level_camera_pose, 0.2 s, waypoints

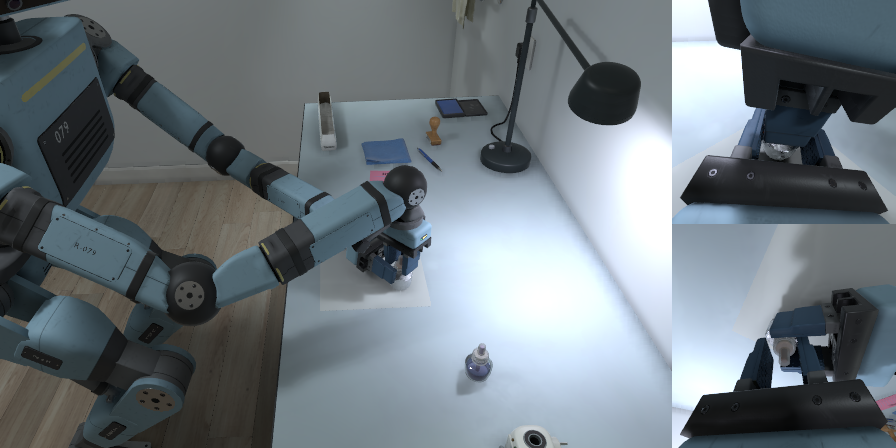R 101 676 756, 0 100 0, -70 0 71, 32. L 97 696 759, 69 15 -71, -72 0 -70, 44. Camera 739, -2 61 79, 100 4 0
R525669439500600500430500571032 L524674440569515429428500430044

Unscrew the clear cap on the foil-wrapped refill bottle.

R525667439500600500433500575032 L524674440569515429428500430038
